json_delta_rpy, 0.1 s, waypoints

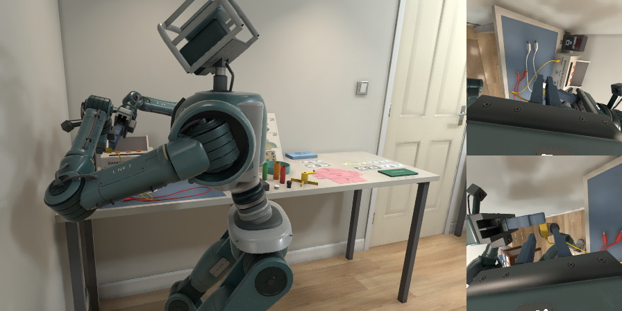R 382 -199 228, 18 76 -62, 30 -64 -70, 35. L 414 -167 217, 26 -66 -71, 7 -72 69, 7. Base. Camera 57 863 460, -8 -97 -24, -100 7 3

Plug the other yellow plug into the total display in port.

{"right": {"position": {"x": 5.8, "y": 17.8, "z": -15.5}, "rotation": {"roll": 0.0, "pitch": 0.0, "yaw": -0.1}}, "left": {"position": {"x": -1.1, "y": -0.5, "z": -0.3}, "grip": 0.00}, "base": {"forward": 0.1, "left": 0.1, "turn_left": 0.0}}
